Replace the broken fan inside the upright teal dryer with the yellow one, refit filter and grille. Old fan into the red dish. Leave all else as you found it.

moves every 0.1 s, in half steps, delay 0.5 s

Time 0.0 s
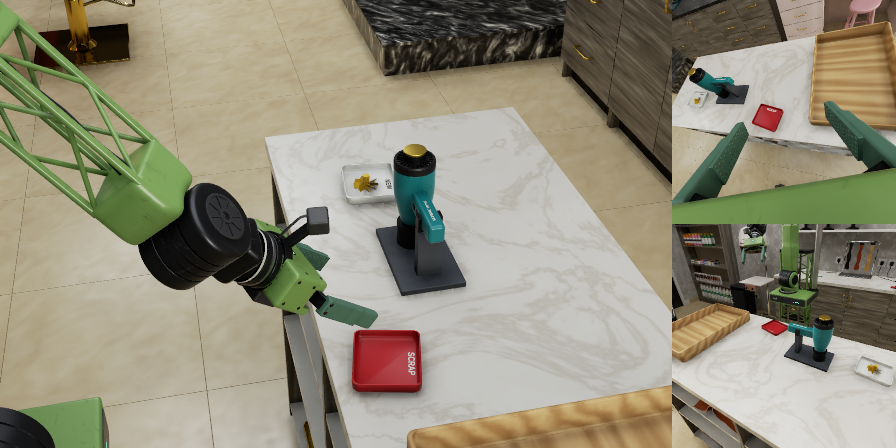C535 R498682475561566544550511414104e378559447

hold
R508502503
R521504507498500502500
R545510513494500504500
R568514521492500505500
R588520528490502507500
R596520531488502507500
R598520531488502507500
R600520531488502507500
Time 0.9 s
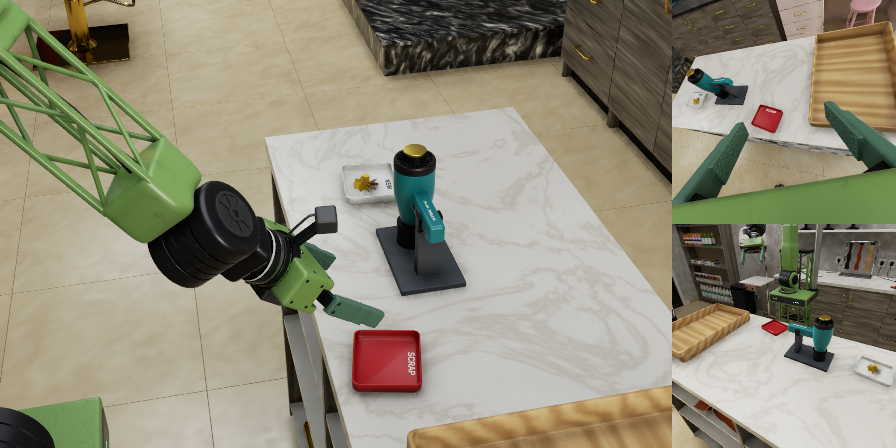C535 R505683477560568543550510414104e383559447

R596518529490500507500
R588516528490500507500
R584516526490502507500
R580514527492502505500
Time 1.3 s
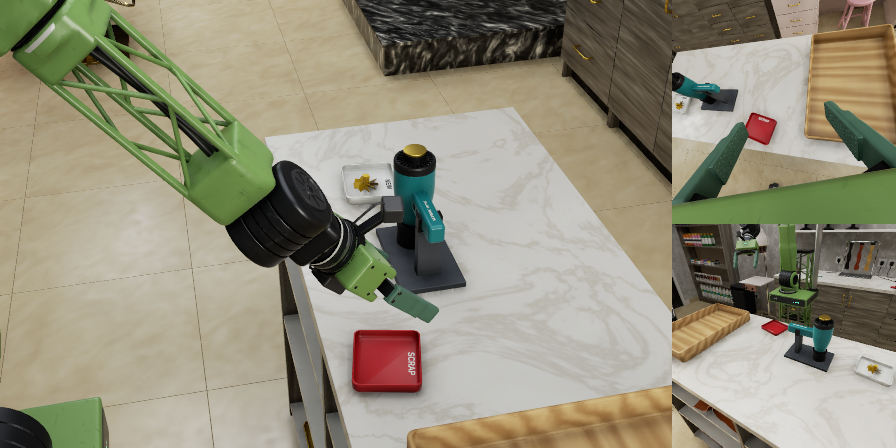C535 R523687482557574537549506413104e404560449

R578514525492502505500
R578514523490502505500
R580516525490500507500
R582518526490500507500
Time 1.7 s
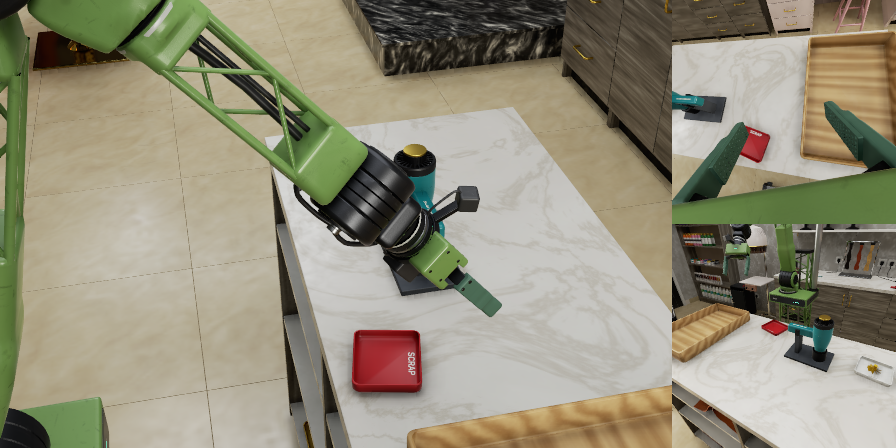C535 R544692489552580530548501412104e424564454

R590518528490502507500
R596518531490502507500
R600520531488502507500
R596520531488502507500
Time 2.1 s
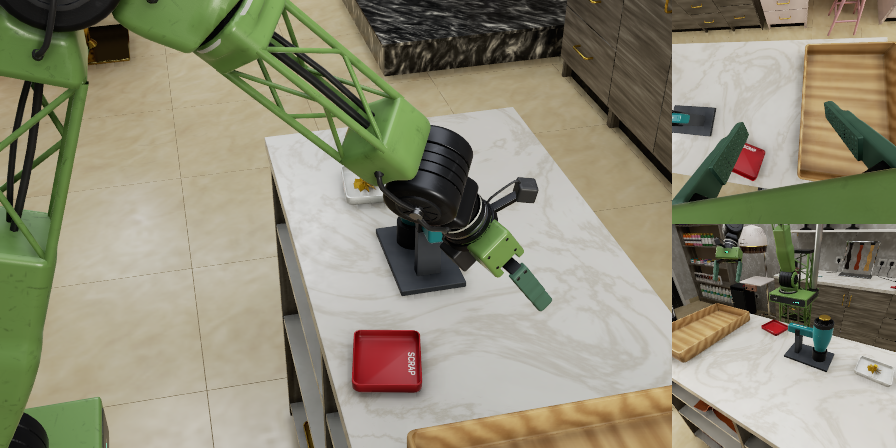C535 R559695494549583525548498412104e440569459

R592518530490500505500
R582516524492500505500
R559512518494500504500
R535506512496500502500
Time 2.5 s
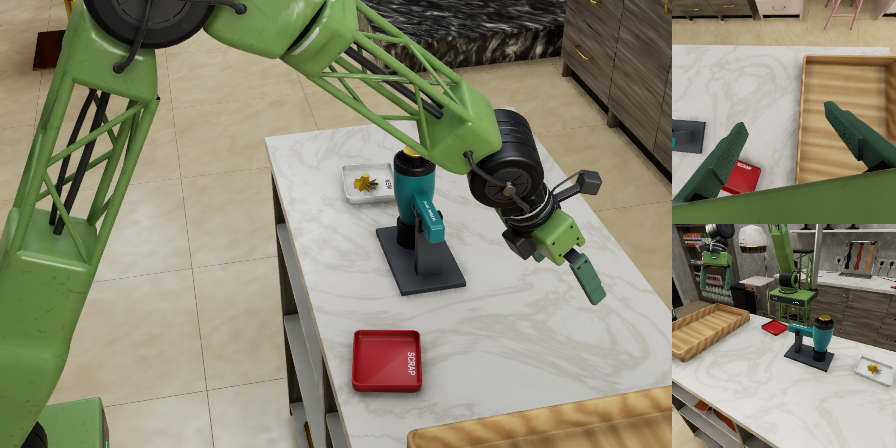C535 R582699501544588517547493412104e459577465

R514502505
hold
hold
hold
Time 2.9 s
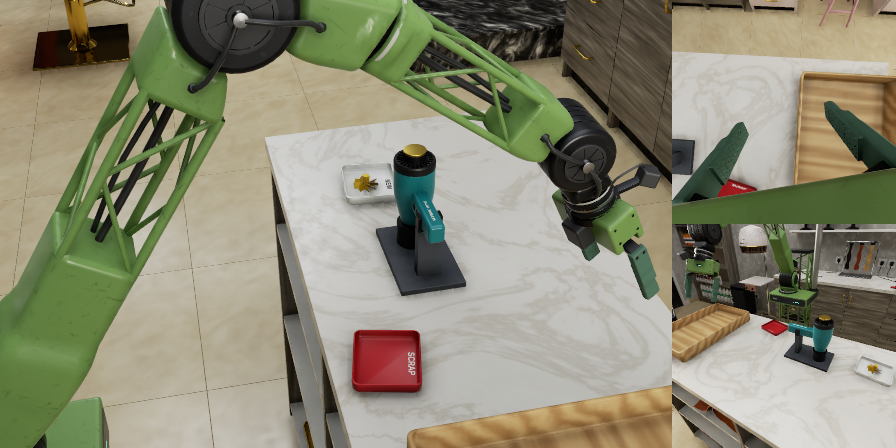C535 R596702505541591512547491412104e474586471

B500500502
B500499509
B500498522
B500496537
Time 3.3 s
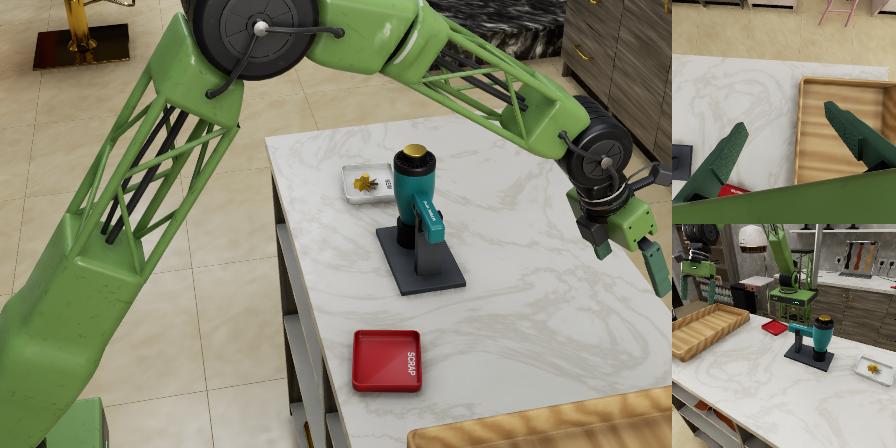C535 R598702506541591512547490412104e476587472

B500495551
B499494561
B499494569
B499493574
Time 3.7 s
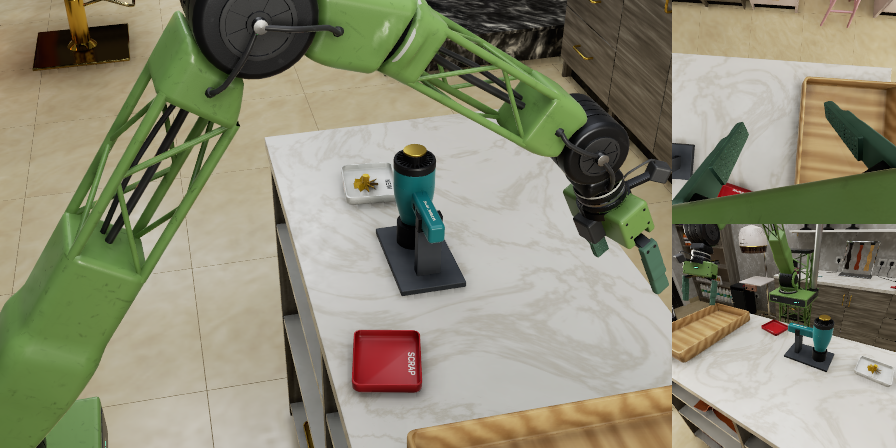C535 R595702515540591514551490414104e475587475

B499493575
B498493574
B498494570
B498495563
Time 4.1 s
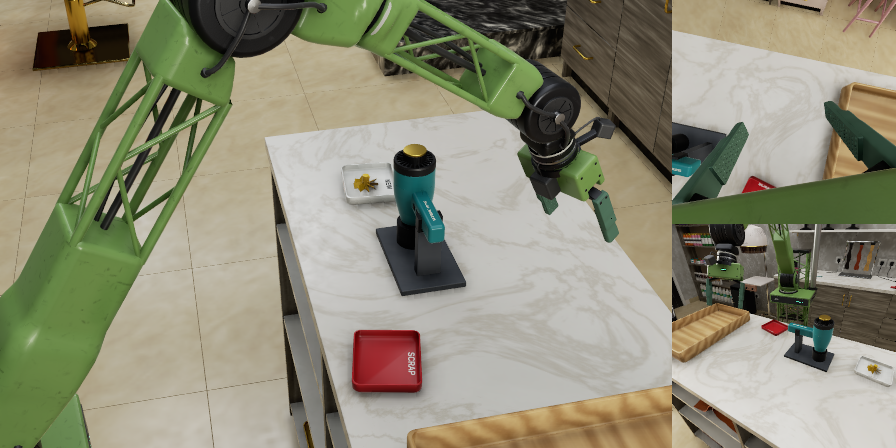C535 R581702548537591520564490424104e468587490

B498496553
B498496541
B499498527
R500500498500500500500 B499499512
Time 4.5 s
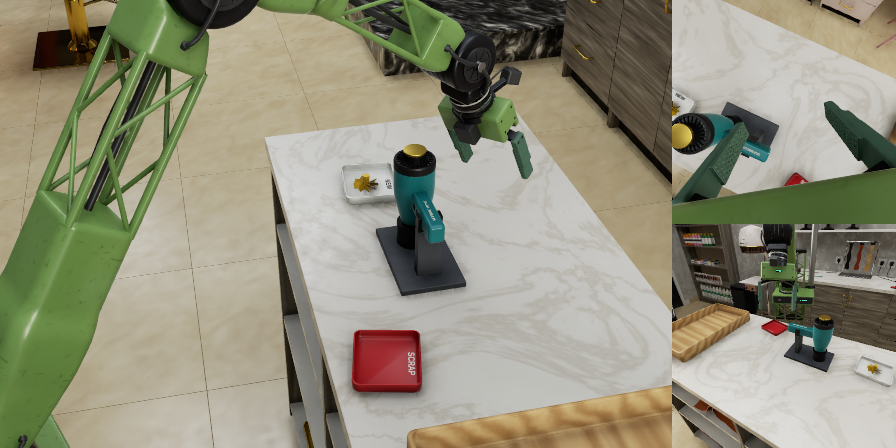C535 R553702588532591527579490439104e456587507

R500500500
hold
hold
hold
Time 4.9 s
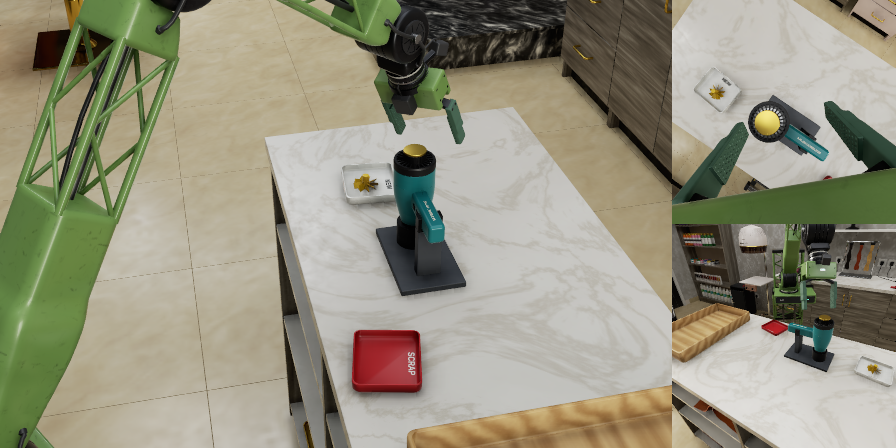C535 R533702609529591531586490450104e447587516

hold
hold
R498502500496500502460
R498504500492500507460
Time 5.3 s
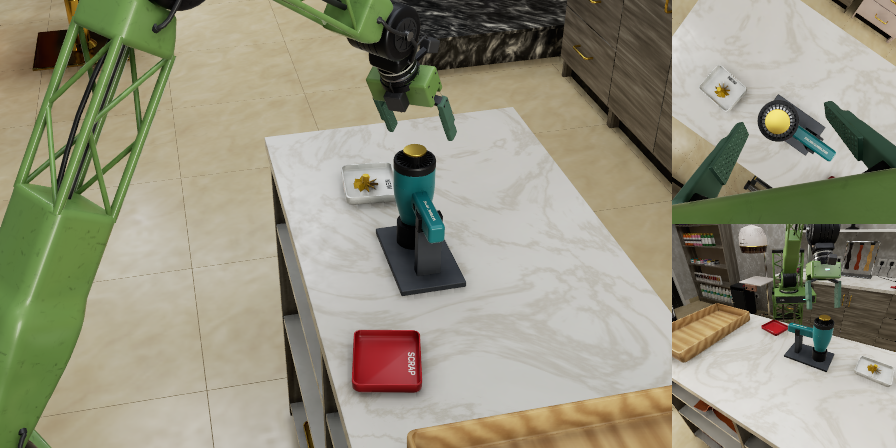C535 R533702609529591531586490450104e446587516

R496508502487500513460
R496512502481500517464
R494514502475498522500
R492514503474498524500
R492512501476500524500
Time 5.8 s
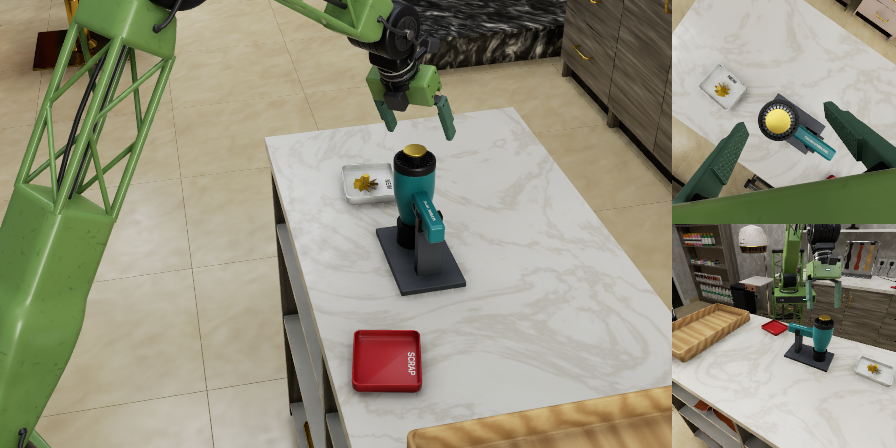C535 R532703609527592529586490450092e447588517

R492512501477500520500
R496514500483500515500
R498522502489500511500
R500532500
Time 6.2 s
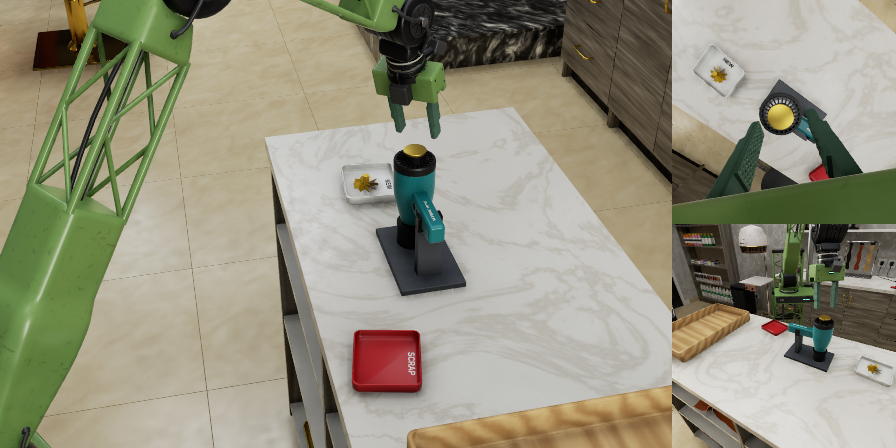C535 R531705610512598513588495452056e452594524

R500544498
R500542500
R500528500
R500516500
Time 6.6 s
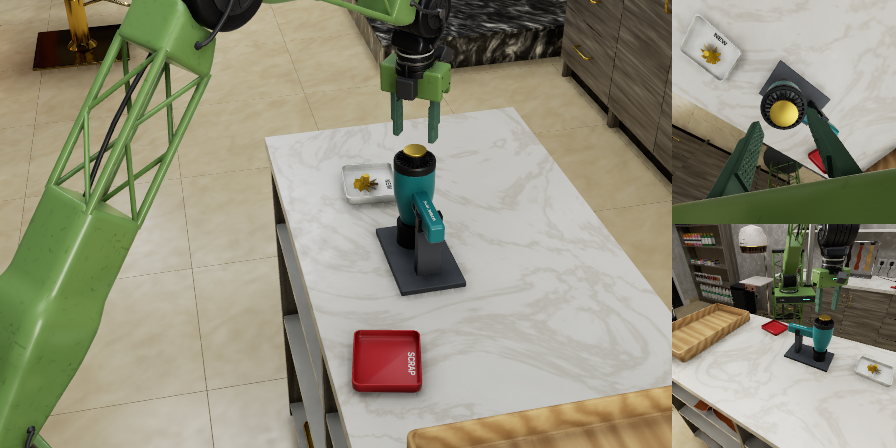C535 R530709610500600500588500453056e457601530

R500508500
R500504500
R500502500500500500460
R500500500500500500460
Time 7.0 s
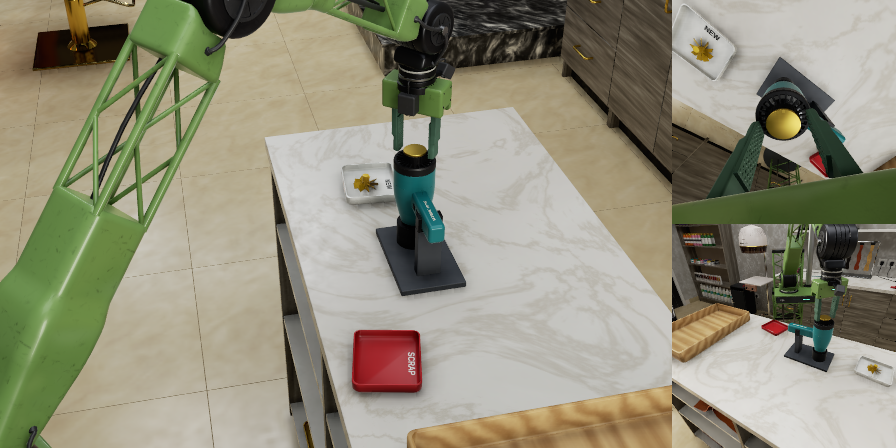C535 R530717610500600500588500453056e459604532

R500500500500500500460
R500500500500500500460
R500500500500500500490
R500500500500500500490
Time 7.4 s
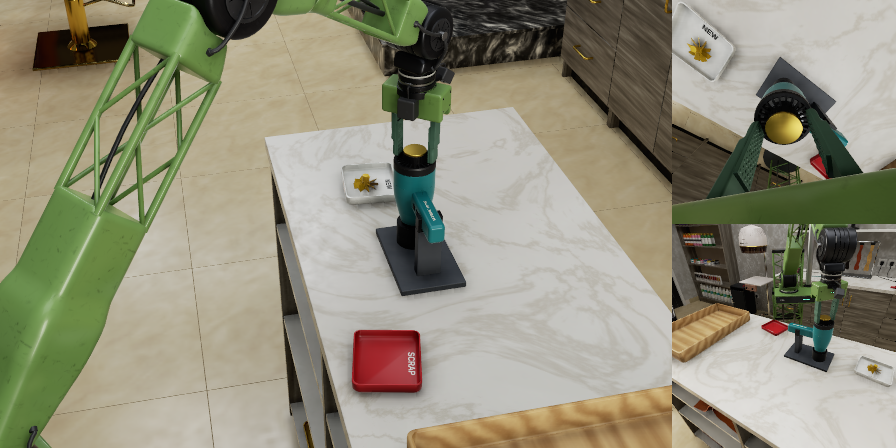C535 R530718610500600500588500453048e460604533

R500500500500500500490
hold
hold
hold
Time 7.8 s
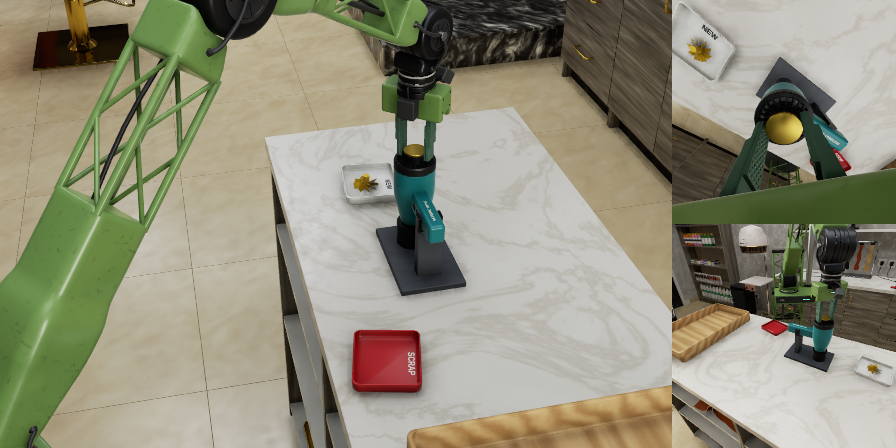C535 R530718610500600500588500453041e460604533

hold
R500500500500466500500
R500500500500432500500
R500500500500418500500
R500500500500416500500
R500500500500416500500
R500500500498416500500
R500500500498418500500
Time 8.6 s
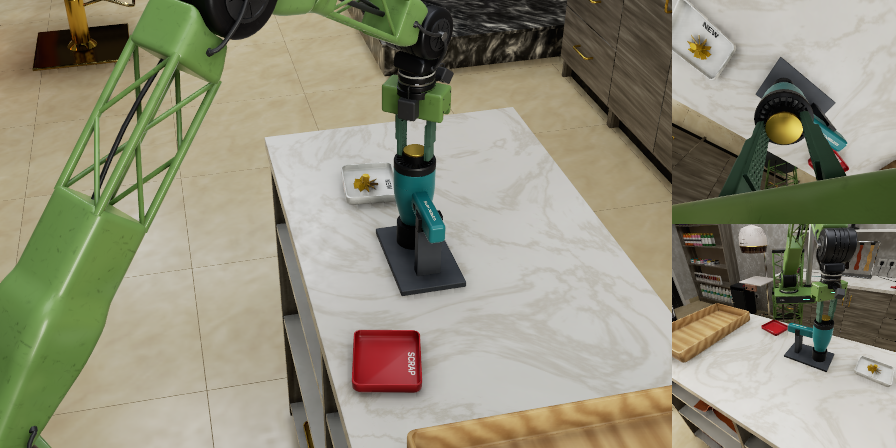C535 R530718610500600500595500468041e460604533

R500500500500418500500
R500500500500416500500
R500500500498416500500
R500500500498418500500
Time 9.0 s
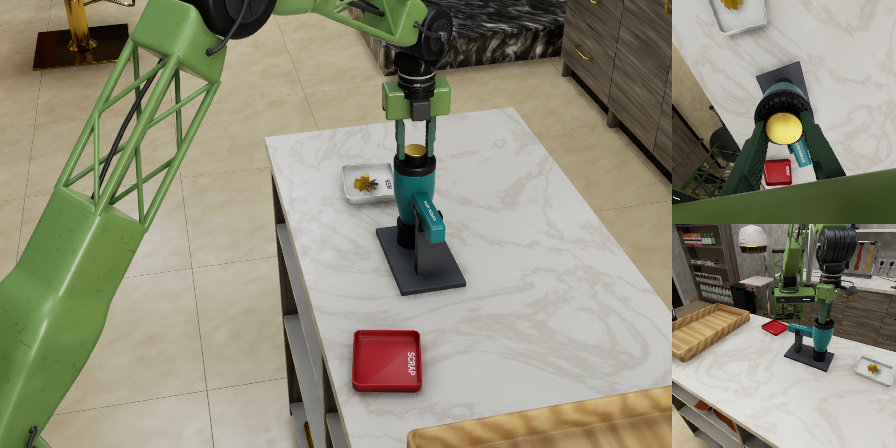C535 R530718610500600500596500528041e460604533

R500500500500418500500
R500500500500416500500
R500500500498416500500
R502500500498418500500
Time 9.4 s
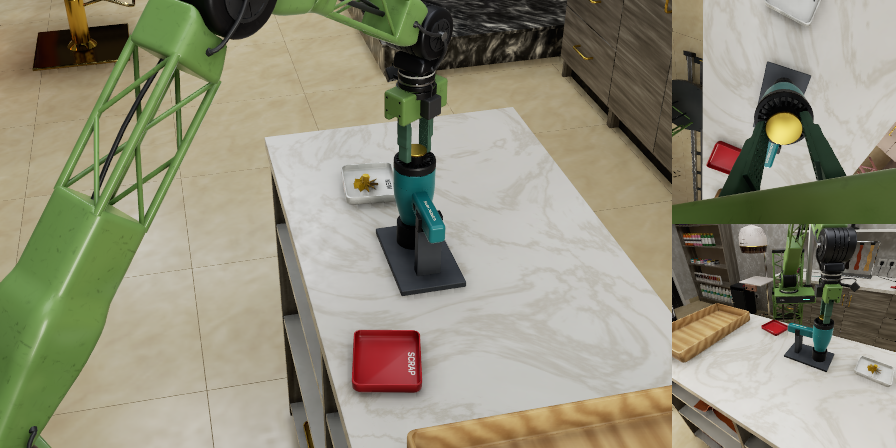C535 R530718610500600500556500583041e460604533

R502500500500418500500
R500500500500416500500
R500500500500416498500
R500500500500418498500
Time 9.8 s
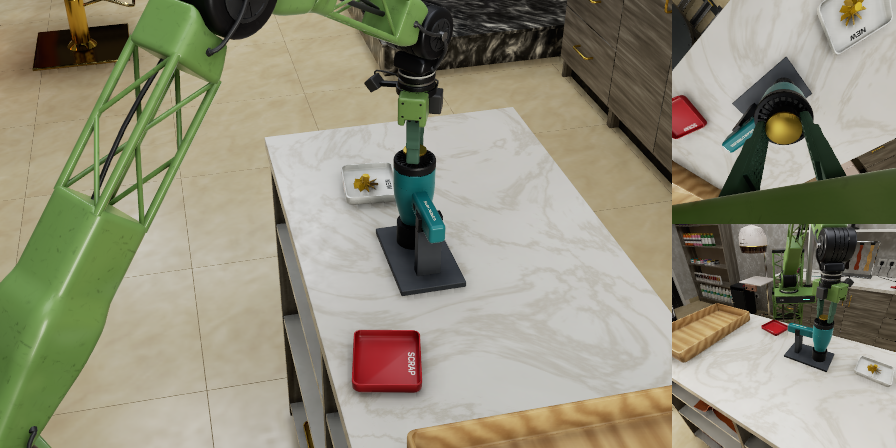C535 R530717610500600500505500600041e460604533

R502500500500418500500
R502500500500416498500
R500500500500416498500
R500500500500418498500
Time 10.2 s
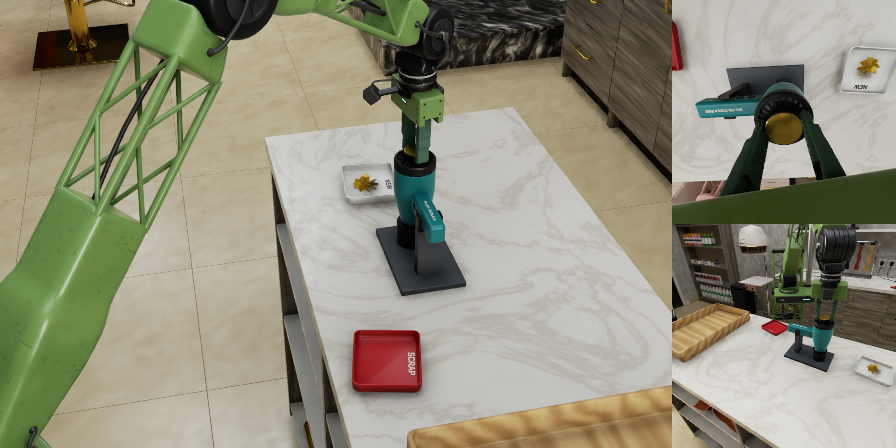C535 R530717610500600500447500585041e460604533

R502500500500418498500
R502498500500416498500
R500498500500416498500
R500500502500418498500
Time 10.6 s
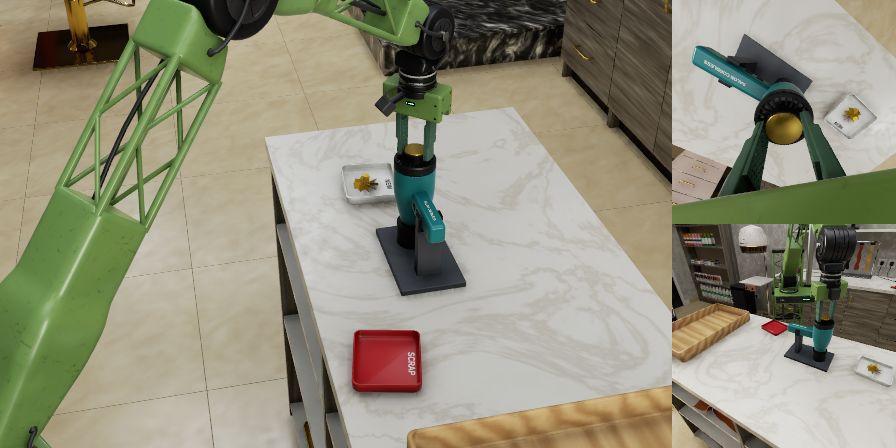C535 R530717610500600500408500539041e460604533

R500500502500418498500
R502500500500418500500
R502500500500416500500
R500498500502416498500
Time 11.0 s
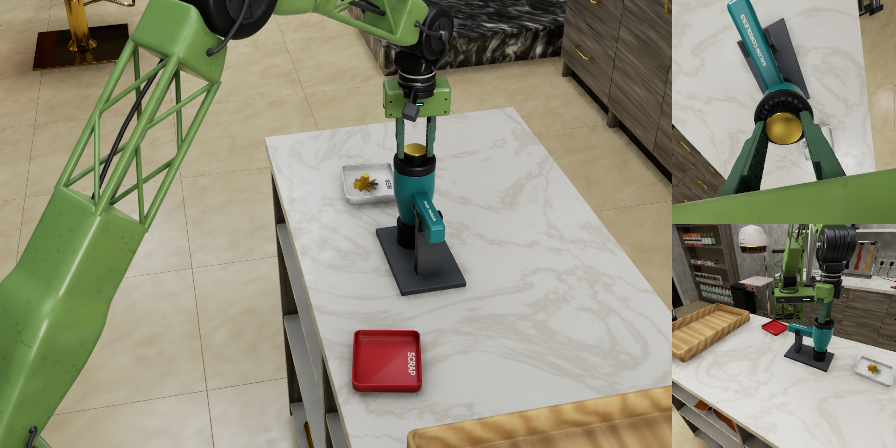C535 R530717610499600500402499478041e460604533

R500500500502418498500
R500498500500418500500
R500500502500416500500
R500500500500416500500
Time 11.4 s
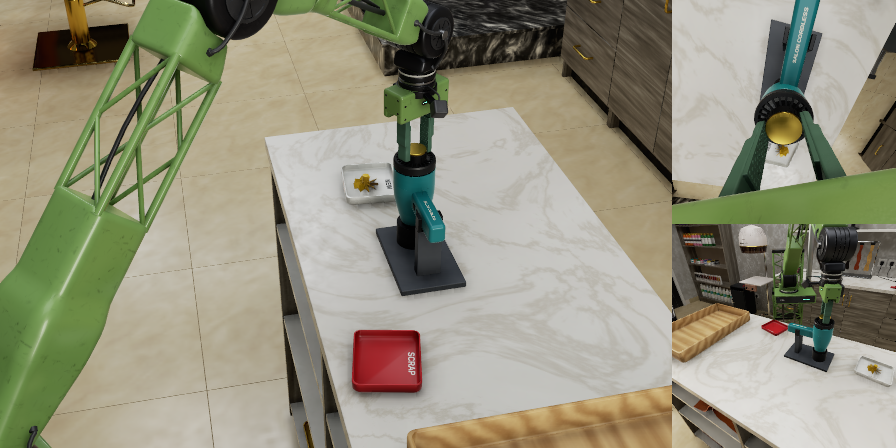C535 R530717610499600500432499427041e460604533

R500500500500418500500
R500500500500418500500
R500500500500428500510
R500500500500458500500
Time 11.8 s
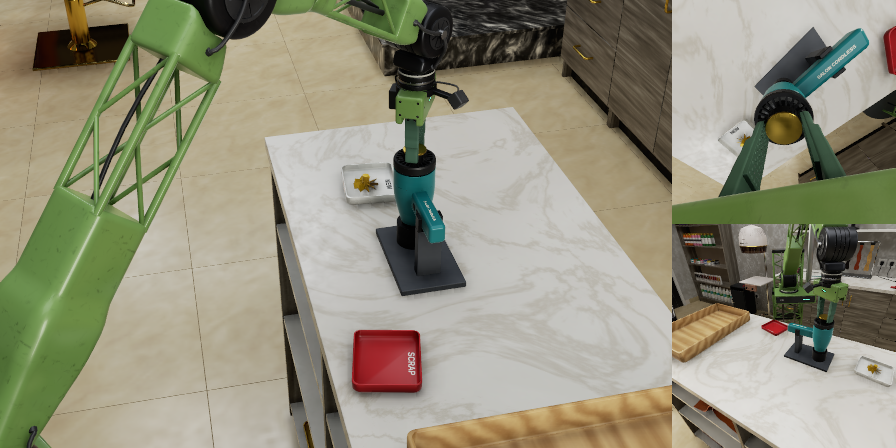C535 R530717610500600499495499400041e460604533

hold
R500500500500498500500
hold
hold
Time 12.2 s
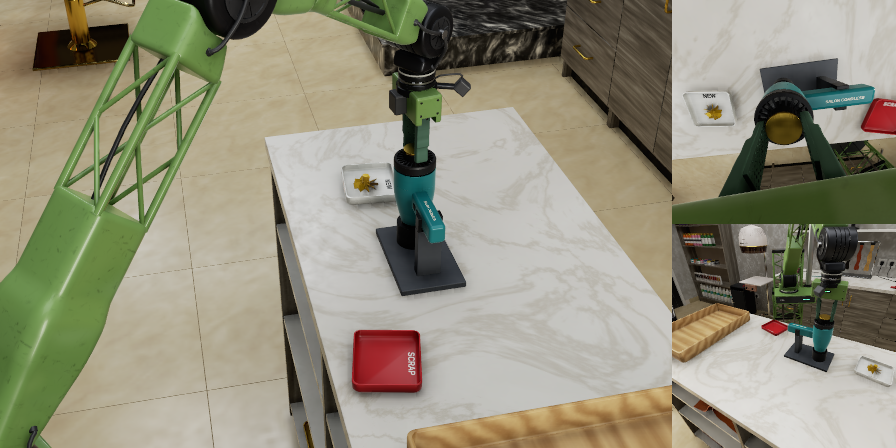C535 R530717610501600500551499414042e459604533

R500500500500534500500
R500500500502568500500
R500500500502582500500
R500498500500584500500
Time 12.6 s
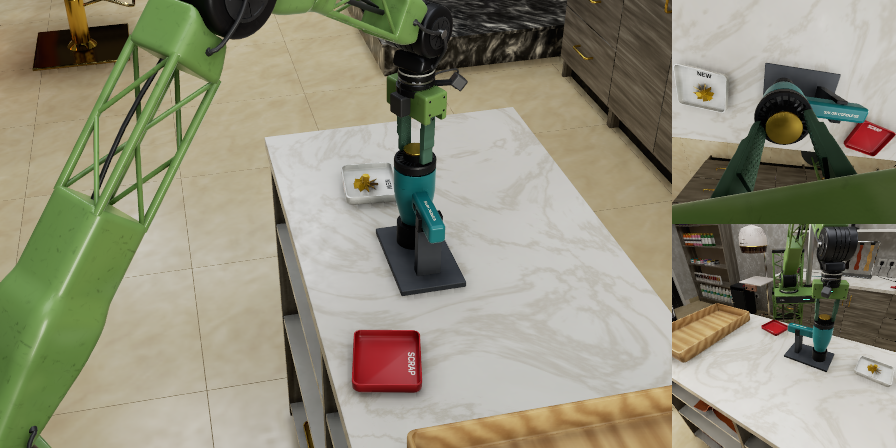C535 R530717610501600500556499417051e459604533

R500500500500584500500
R500500500500582500500
R500500500500582500500
R500500500500584500500
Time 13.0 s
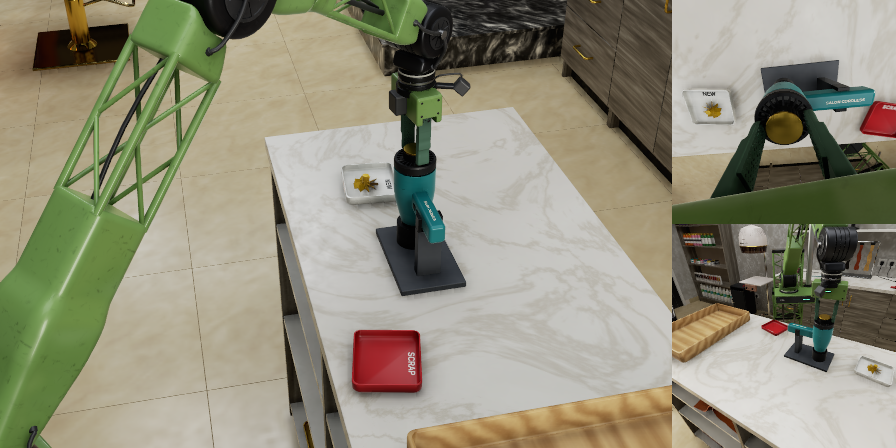C535 R530717610501600500520500402051e459604532

R500500500500584500500
R500500500500582500500
R500500500500582500500
R500500500500584500500
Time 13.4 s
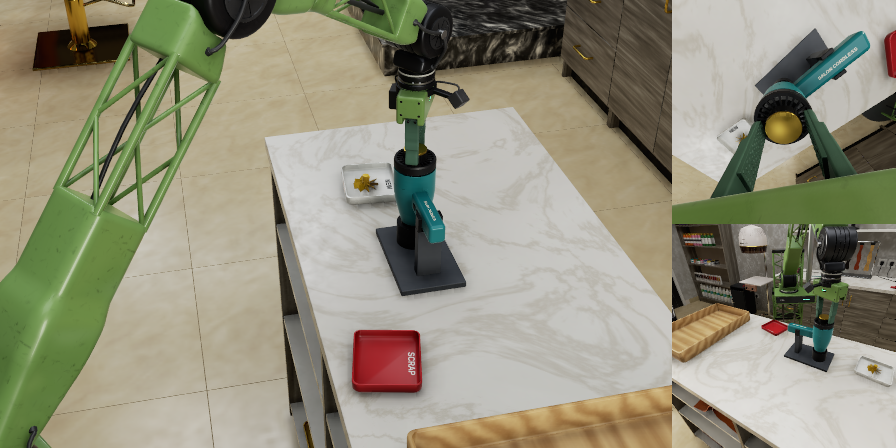C535 R530717610500600500453500412051e459604533

R500500500500584500500
R500500500500582500500
R500500500500582500500
R500500500502584500500
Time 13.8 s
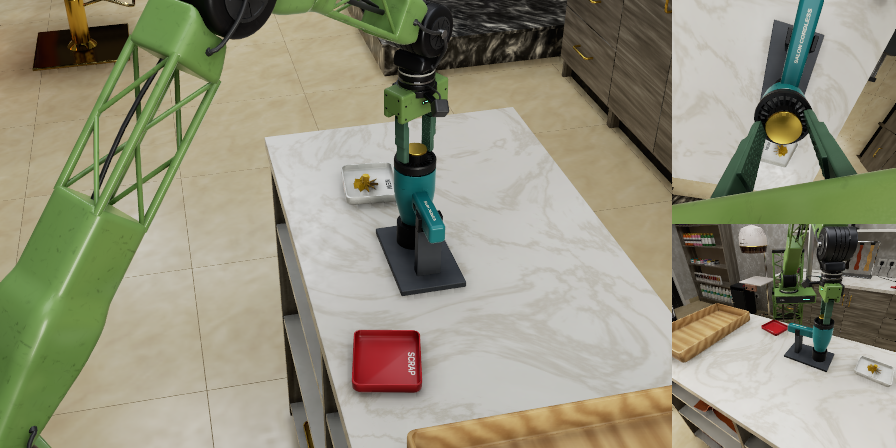C535 R530717610500600500415500448051e459604533

R500500500502584500500
R500500500500582500500
R500500500500582500500
R500502500500582500500
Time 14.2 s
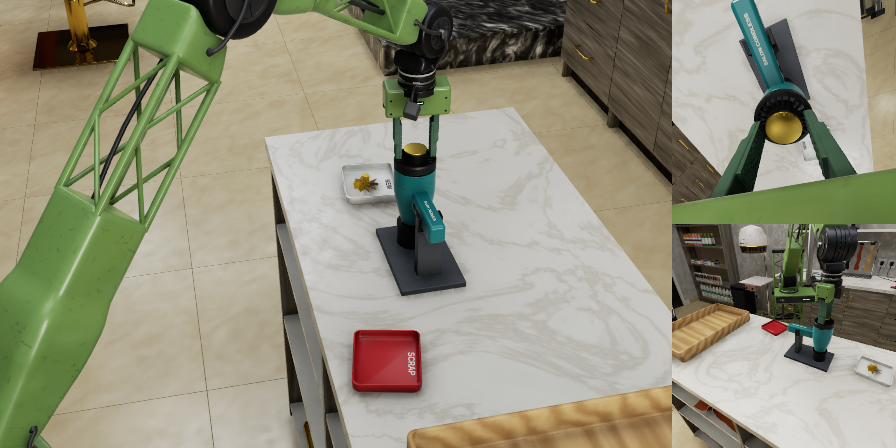C535 R530717610500600500400500507051e460604533

R500500500500584500500
R500500500500584500500
R500500500500582500500
R500498500500582500500
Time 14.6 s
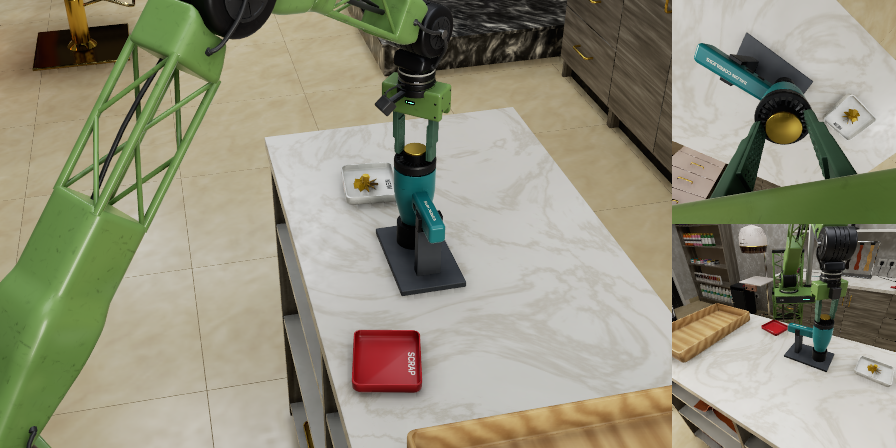C535 R530717610500600500422500563051e460604533

R500500500500584500500
R500502500500584500500
R500500500500578500500
R500500500500548500500
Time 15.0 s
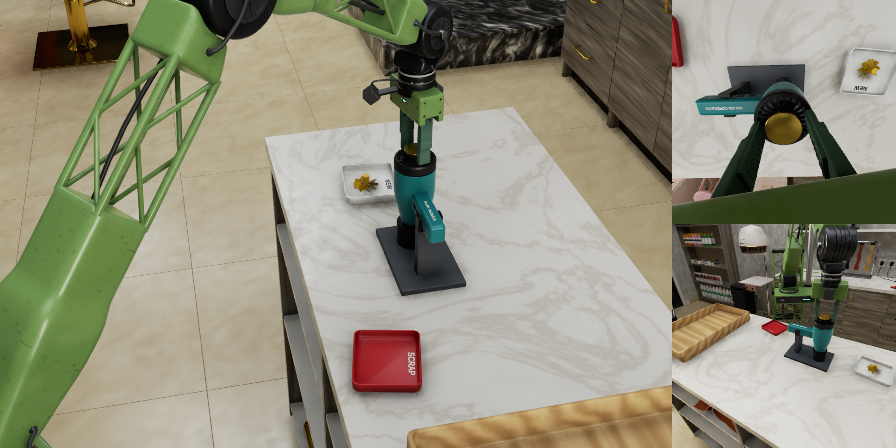C535 R530717610500600500480500598051e460604533

R500500500
R500500500500502500500
R500500500500500500460
R500500500500500500460
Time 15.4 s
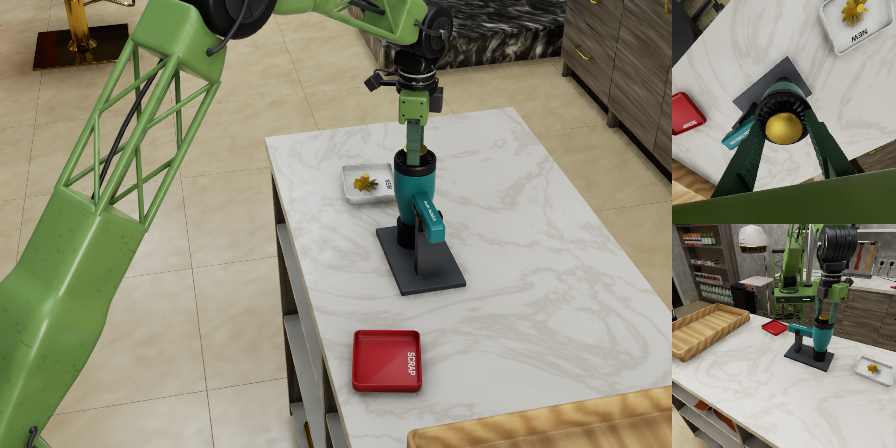C535 R530717610500600500532500595051e460604533

R500500500500500500460
R500500500500500500460
R500500500500500500490
R500500500500500500490
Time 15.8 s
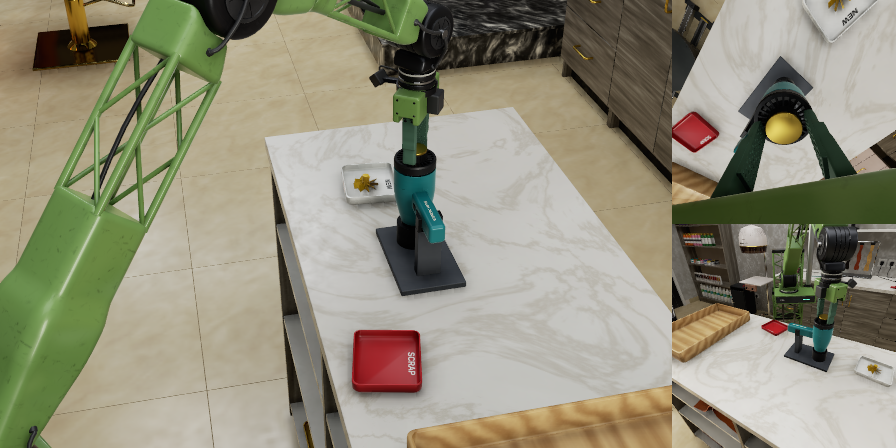C535 R530717610500600500539500592051e460604533

R500500500500494500490
R500498500500466500500
R500498500500436500500
R500498500500420500500
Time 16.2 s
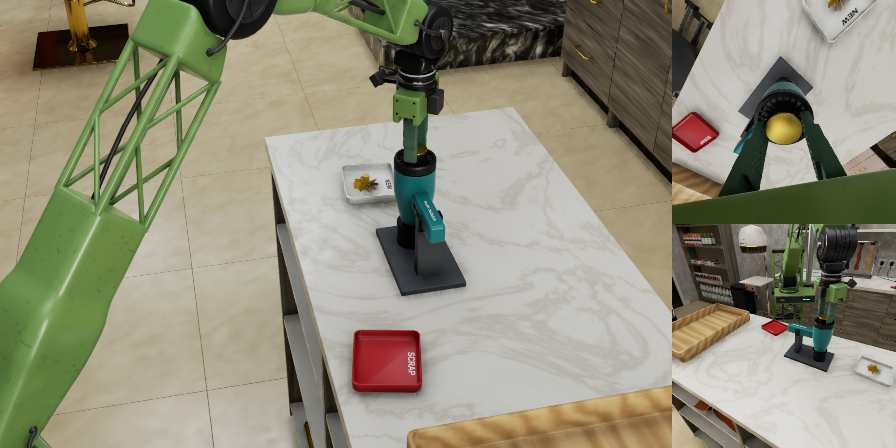C535 R530717610500600500539500592041e460604533

R500498500500416500500
R500498500500416500500
R500498500500418500500
R500498500500418500500
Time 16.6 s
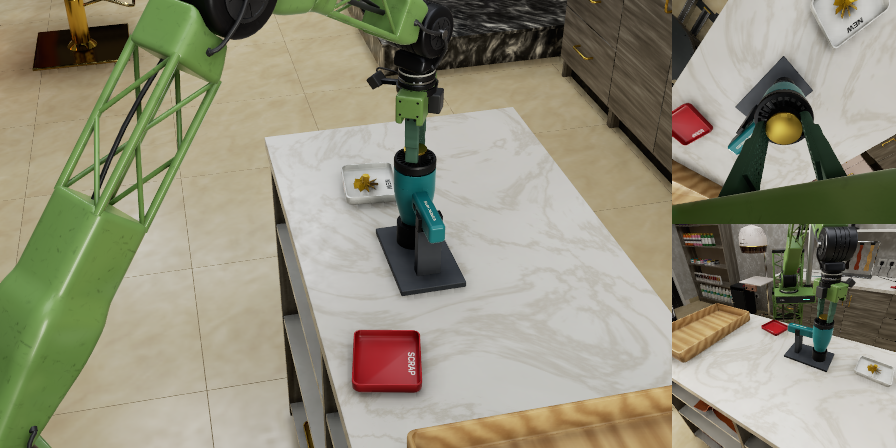C535 R530717610500600500516500599041e460604533

R500498500500418500500
R500498500500416500500
R500498500500416500500
R500498500500418500500
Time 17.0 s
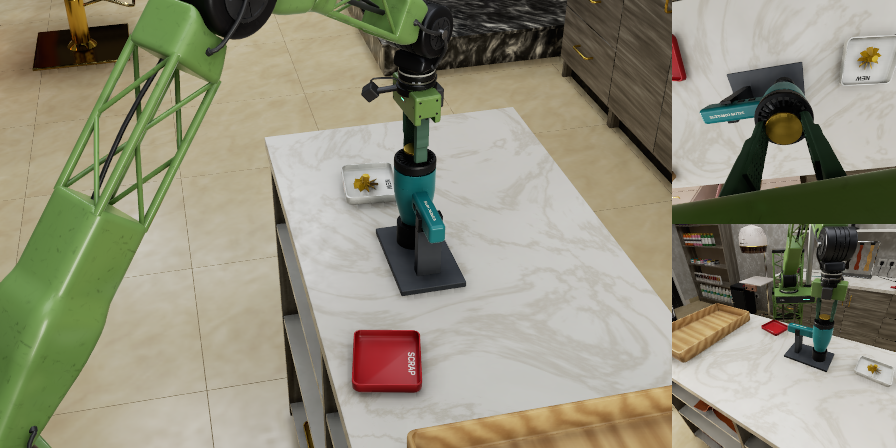C535 R530717610500600500456500590041e459604533

R500498500500418500500
R500498500500416500500
R500498500500416500500
R500498500500418500500
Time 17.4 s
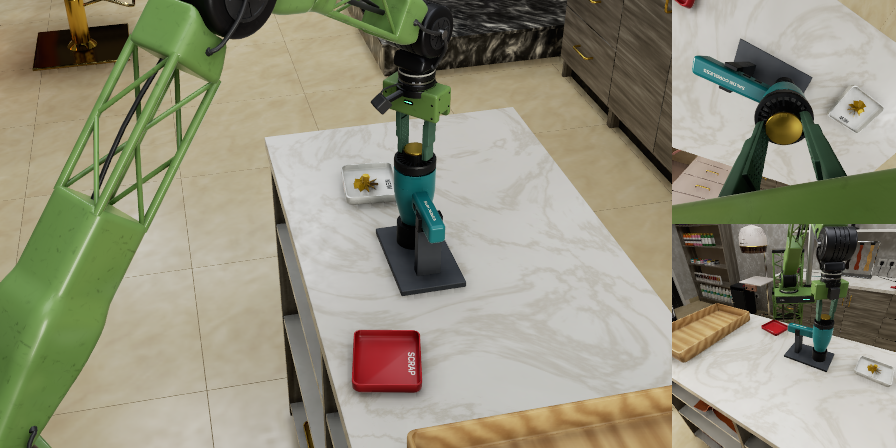C535 R530717610500600500412500548041e459604532

R500498500500418500500
R498498500500418500500
R498498500500416500500
R500498500498416500500
